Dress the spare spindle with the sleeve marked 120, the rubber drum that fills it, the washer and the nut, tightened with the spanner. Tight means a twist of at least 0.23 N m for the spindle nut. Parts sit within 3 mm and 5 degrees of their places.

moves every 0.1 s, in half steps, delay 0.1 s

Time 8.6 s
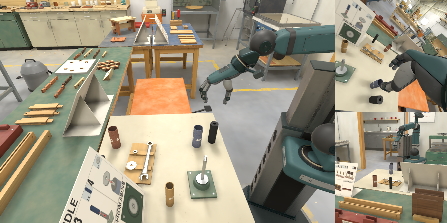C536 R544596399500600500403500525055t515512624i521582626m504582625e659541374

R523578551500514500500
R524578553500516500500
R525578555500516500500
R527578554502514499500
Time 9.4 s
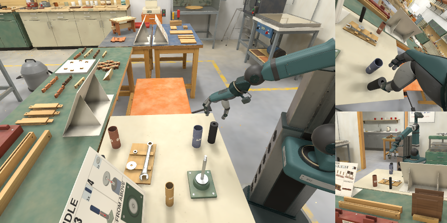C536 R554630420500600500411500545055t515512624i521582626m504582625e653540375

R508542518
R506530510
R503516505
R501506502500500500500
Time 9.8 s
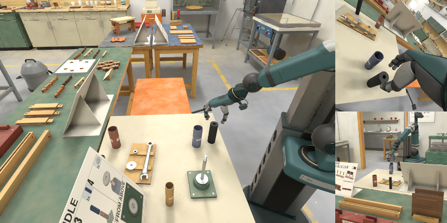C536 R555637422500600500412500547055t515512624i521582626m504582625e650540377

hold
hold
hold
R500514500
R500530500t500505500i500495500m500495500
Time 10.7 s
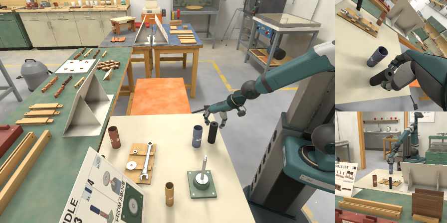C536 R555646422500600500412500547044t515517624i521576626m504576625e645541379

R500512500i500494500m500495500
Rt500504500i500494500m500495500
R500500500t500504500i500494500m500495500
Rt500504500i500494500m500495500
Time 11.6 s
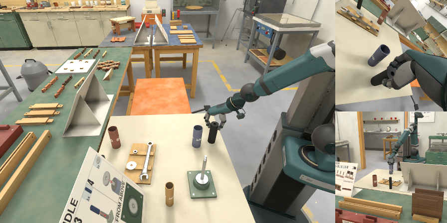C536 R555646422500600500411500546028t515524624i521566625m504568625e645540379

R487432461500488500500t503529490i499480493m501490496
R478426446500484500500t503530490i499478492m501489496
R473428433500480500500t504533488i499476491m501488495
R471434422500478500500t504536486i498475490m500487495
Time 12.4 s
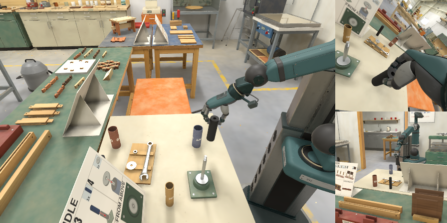C536 R545619396500600501402500522027t515524624i518566625m503566625e657540375

R467444411498478501500
R469446410498478501500
R470450411498480501500
R471456418498482501500
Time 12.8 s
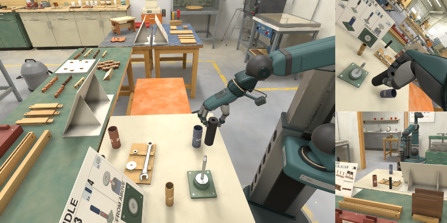C536 R538606376500600501400500503027t516524624i517566625m503566624e655540376

R474464427500484500500
R477476437500486500500
R484494452498490501500
R490508467498494501500t502536485m501489496
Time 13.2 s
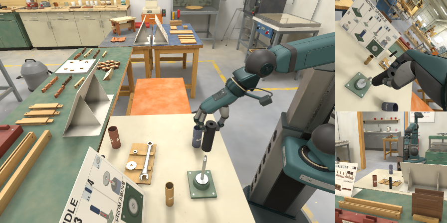C536 R534601365500600500400500493027t516524624i517566625m503566624e651540376

R496508481500496500500
R499504491
R500502496
R499502498
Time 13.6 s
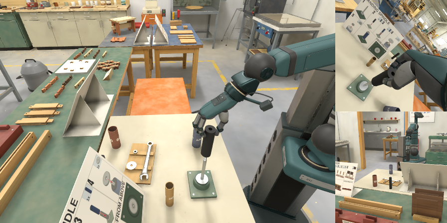C536 R533602362500600500400500491026t515525624i517566625m503566625e649540376

hold
hold
hold
R502500499t502535486i503475490
R502500496
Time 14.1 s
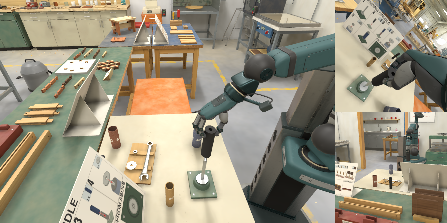C536 R533603361500600500400500491026t515525624i517566625m503566625e649540376

R501500495
R501500495500498500500i497478492
R502502496
R502506499t508535486m500486494
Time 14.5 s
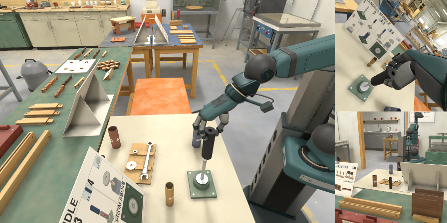C536 R533603360500600500401500490026t510525623i525564625m504568625e649540376

R500508500
R500508500
R500508500
R500510500t508535486i496477491
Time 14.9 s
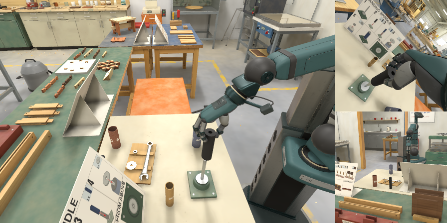C536 R533605360500600500401500490026t511525624i524565625m504568625e649540376

R500512500
R500498500
Rt508535486m500487496
hold
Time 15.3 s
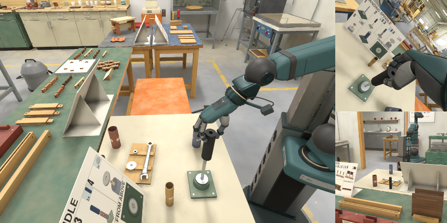C536 R533605360500600500401500490026t513525624i522565625m504567625e649540376

hold
hold
hold
R500494500
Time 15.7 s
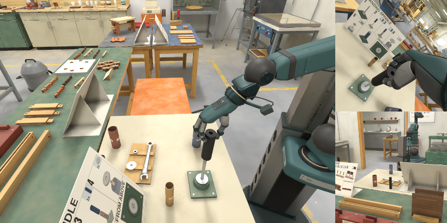C536 R533605360500600500401500490026t515525624i522565626m503566625e649540376

R500492500
R500494500
hold
R500498500
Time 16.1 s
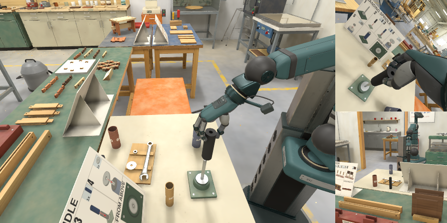C536 R533604360500600500401500490026t516525624i522565626m503566625e649540376

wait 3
R500498500
R498494504500502500500
R499496505
R499504503i498475490m501489495
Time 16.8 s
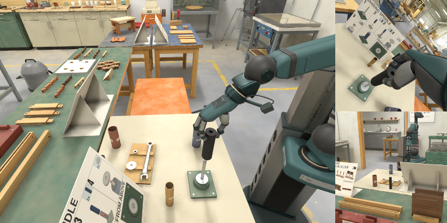C536 R533603360500600500400500490026t516525624i522565626m503566625e649540376

R500508500
R500510500
R500510500
R500508500
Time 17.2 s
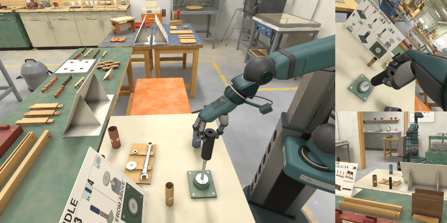C536 R533605361500600500400500490026t516525624i524565626m504566625e648540376

R500508500
R500510500
R500510500
R500508500t506537485m501488495
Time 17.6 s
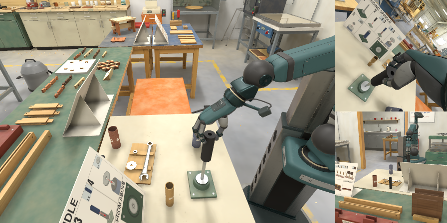C536 R533607361500600500400500490027t515524624i524565626m504567625e648540376

R500508500
R500510500
R500510500
R500508500
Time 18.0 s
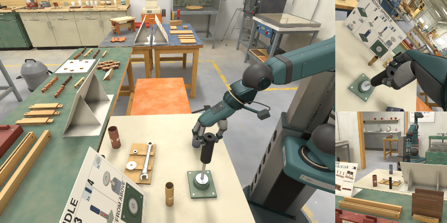C536 R533609361500600500400500490028t516523624i524566626m504567625e648540376

R501506502
hold
hold
hold
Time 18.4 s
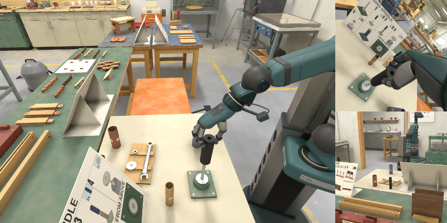C536 R533611361500600500400500490028t517523624i524566626m504567625e648540376

R500518500i495474489
R500540500
R500556500
R502562499
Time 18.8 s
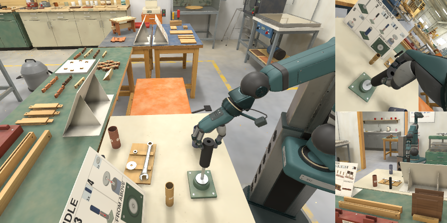C536 R533618361500600500400500490028t521523624i515567625m503566624e646540376

R502566499t500537485i505474490m501490496
R502566499
R502564499t498537485
R502552499
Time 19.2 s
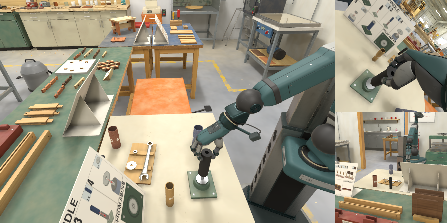C536 R533630361500600500400500490028t519524624i523566626m504567625e642541375

R503538501m501487495
R500524500t501528491i496481493m501489496
R500512500t501510498i498494498m500496499
R502504499t501499500i500501500m500501500
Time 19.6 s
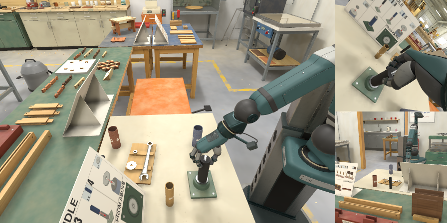C536 R533638361500600500400500490028t516524624i523566625m504569625e638541375

Rt501497500i502503500m500503500
Rt501495500i501504500m500504500
Rt500492500i499510500m500509500
Rt499495500i498509500
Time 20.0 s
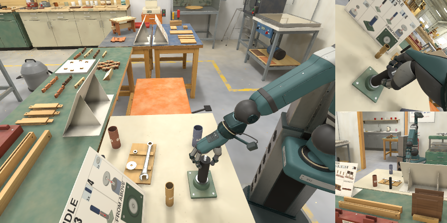C536 R533638361500600500400500490039t517518624i524572626m503574625e637541375

Rt498498500i497505500m501503500
Rm501499500
Rt499501500
hold
Rt500501500m500499500
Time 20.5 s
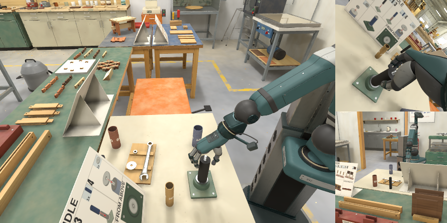C536 R533638361500600500400500490045t515517624i521577626m504577625e637541375

hold
R498496501t500494500i500506500m500506500
R498474501t500492500i500508500m500508500
R500448504500502500500
R504438523500506500500
R502442547500512500500
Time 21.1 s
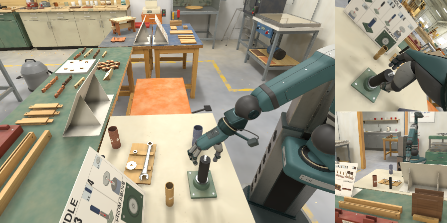C536 R533632361500600500400500491058t515510624i521584626m504583625e640541375

R503472572500518500500
R503502593500522500500
R504516602500524500500
R505518604502524499500
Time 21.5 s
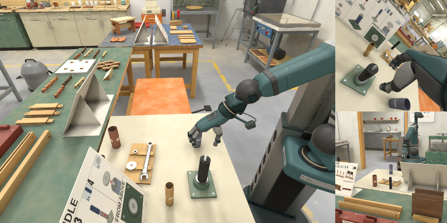C536 R534626378500600499400500506060t515509624i521584626m504584625e644540376

R506518605502524499500
R504520606502524499500
R505520604502522499500
R505518596503520501500
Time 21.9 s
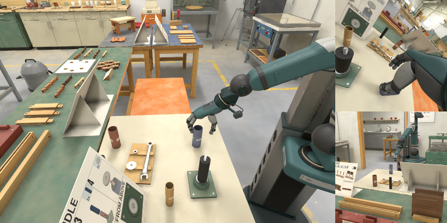C536 R534629397500600499402500522060t515509624i521584626m504584625e642541378

R505520580501518502500
R505524564501514502500
R503528542502508499500
R503528521
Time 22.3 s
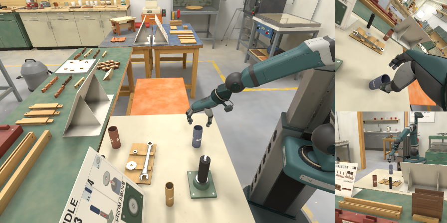C536 R535634413500600499406500534060t515509624i521584626m504584625e637541381

R503518510
R502508503
hold
hold
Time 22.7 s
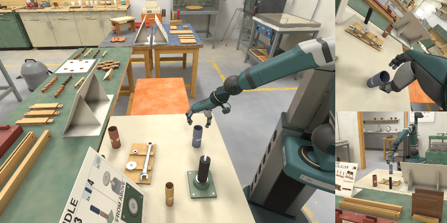C536 R535638416500600500407500535060t515509624i521584626m504584625e635542382

hold
R501514502
R501530502t500506500i500496500m500495500
R501538502
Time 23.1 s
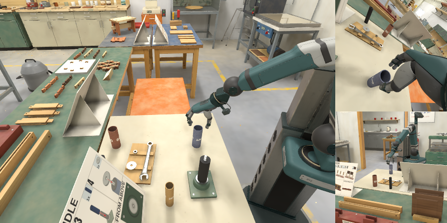C536 R535640416500600500407500535060t515509624i521584626m504584625e635542382

R501536502t500506500i500496500m500495500
R500530500t500505500i500495500m500495500
R500524500i500495500m500495500
R500512500t499503500i500495500m500495500
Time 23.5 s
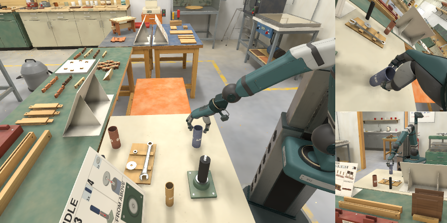C536 R535647416501600500407500536047t516516624i521579626m504577625e631543384

Rt499503500i500494500m500495500
R500500500t500504500i500494500m500495500
Rt500504500i500494500m500495500
Rt500501500i500498500m499500500
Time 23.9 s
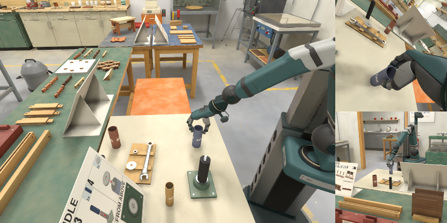C536 R535648416500600500407500536038t515519624i521572626m504571626e630543384

Rt501507499i500495499m500499499
R502496499t501513498i499492498m500497499
R501474497t501516496i499490497m500495498
R499446491t501515497
R497430471500494500500t501516497i500489498m500494499
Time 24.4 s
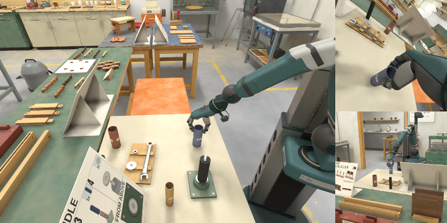C536 R535644416500600500406500535036t515520624i521571625m504571625e633542383

R498426448500488500500
R497428430500484500500
R496434421500482500500
R495438415500480500500
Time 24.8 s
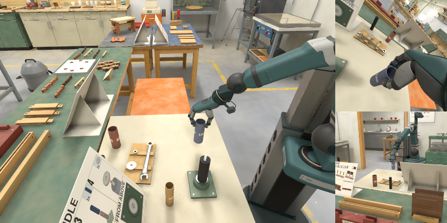C536 R535629404500600500404500526035t515520624i521571626m504570625e643541378

R494438413500480500500
R494438413497480499500
R493438412497480499500
R495438411498480501500
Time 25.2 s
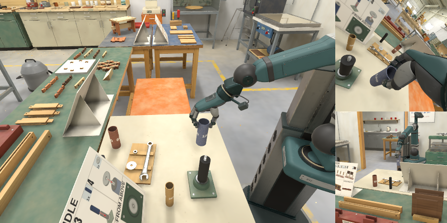C536 R534615387500600500401500512035t515520624i522571626m504570625e649540376

R496440412498480501500
R495442415499480498500
R495450420499482498500
R496484438498486501500
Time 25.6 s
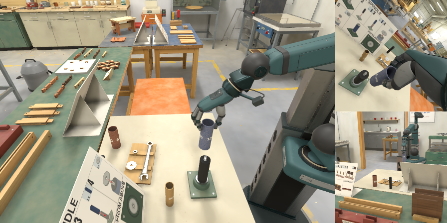C536 R533603372500600501400500499035t515520624i522571626m504570625e650540376

R497518455498492501500
R498534473499496498500
R499532487
R501522495
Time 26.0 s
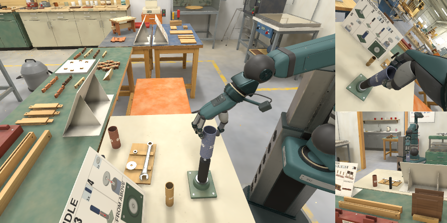C536 R533604362500600500400500491035t515520624i522571626m504570625e649540376

R501510497
hold
R499502498
hold
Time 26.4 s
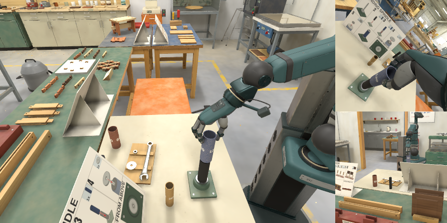C536 R533607361500600500400500491035t515520624i522571626m504570625e648540376

hold
Rt500516497i499489497
hold
hold
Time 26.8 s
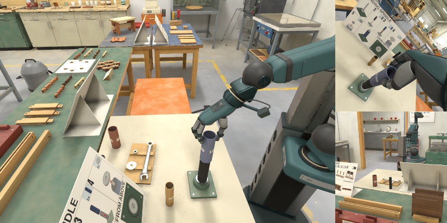C536 R533608361500600500400500491035t515520624i521570625m504570625e648540376

R501502502
R499506503
R499508503
R501508502
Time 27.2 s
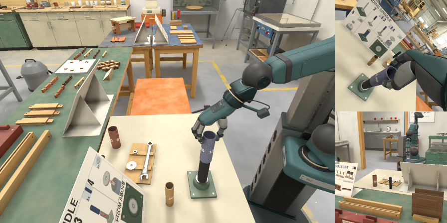C536 R533609362500600500400500491035t514520624i521570625m504570625e648540376

R500508500
R500508500
R500510500
R500510500
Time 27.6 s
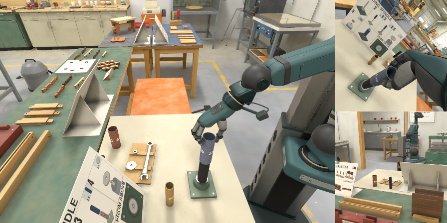C536 R533610362500600500400500491035t514520624i521570625m504570625e648540376

R500506500
R500502500
hold
hold
R500520500
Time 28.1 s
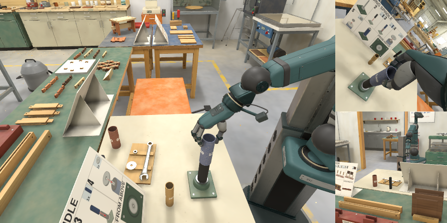C536 R533612362500600500400500491035t514520624i521570625m504570625e647540376

R500540500
R499554498
R502562499
R502566499
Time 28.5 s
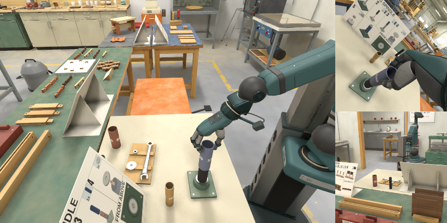C536 R533623362500600500400500491035t514520624i521571625m504570625e644540375

R500564500
R500558500
R502548499
R502536499
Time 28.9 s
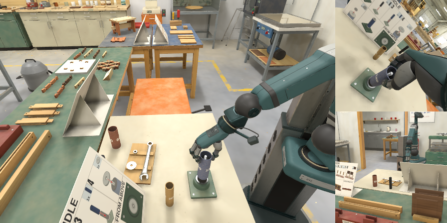C536 R533634362501600500400501491035t514520624i521571625m504570625e640541375

R500524500t501512498i499492499m501496499
R501512502t500504500i500497500m500498500
Rt500499500i500501500m500501500
Rt500497500i500503500m500503500
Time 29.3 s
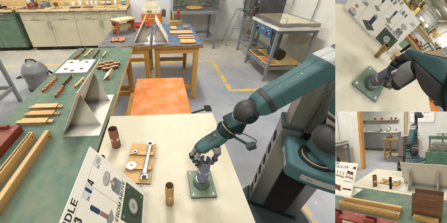C536 R533638362500600500400500491037t514520624i521572626m504571626e637541375

Rt500495500i500504500m500505500
R500500500t500494499i500507499m500508499
Rt500497500m500506500
Rt501499500i500503500m500503500
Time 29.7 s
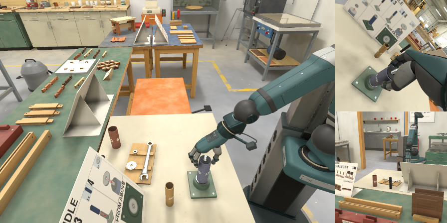C536 R533638362500600500400500491048t514514624i521578625m504578625e637541375

R500496500t501496500i500505500m500505500
R500472500t501490500i500510500m500510499
R500446500i500509500m500509500
R502436499
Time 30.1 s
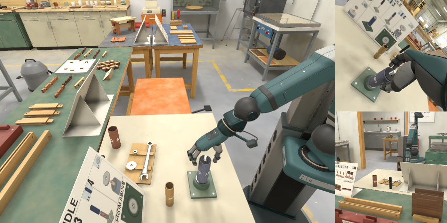C536 R533633362500600500400500491066t515507624i521588625m504587625e640541375

R499442498
R500466500500500500500
R500488500
hold
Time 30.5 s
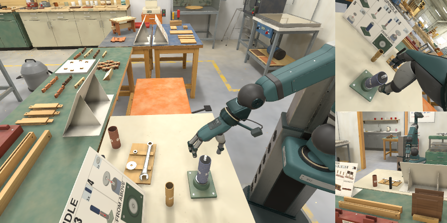C536 R533624362500600500400500491070t515504624i521589625m504589626e644541375

hold
hold
Rt500498500i499503500m500495499
Rt500493500i498508500m500477490
Rt500488500i496513499m501462472
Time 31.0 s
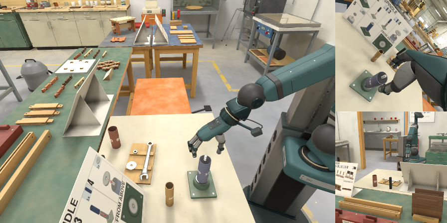C536 R533624362500600500400500491070t515503624i521591625m504586625e644541375

Rt500486499i495513498m502463459
Rm503478461
hold
hold
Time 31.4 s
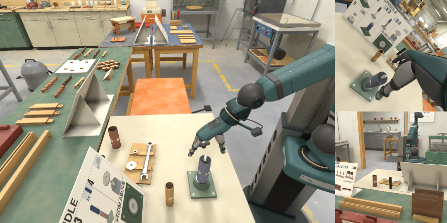C536 R533624362500600500400500491071t515488623i516605624m506544578e644541375

Rm500500496
Rt500501500i500498501m500500498
R486496504t500511501i500483499
R467488510500502500500t500514501i500483498
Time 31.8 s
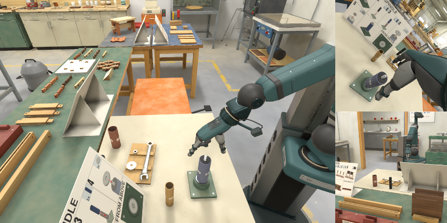C536 R533624362500600500400500491070t515489623i515604624m506544574e644541375

R445496516500504500500t500514498i500487495
R425514522500506500500t500511493i501488484
R414530527500508500500t500512485i500494490
R412540528499506503500t500510485i499496492
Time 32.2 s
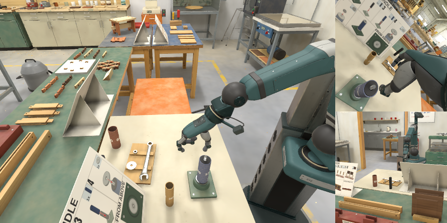C536 R517626366501600500400501496037t516509618i516580612m506544574e628543375

R414542527499506503500t500505491i500499496
R415544528501506502500t500501498i500498499
R414546527501504502500t500504500i501495499m500500498
R414548527501504502500t500502500i500499500m500500499
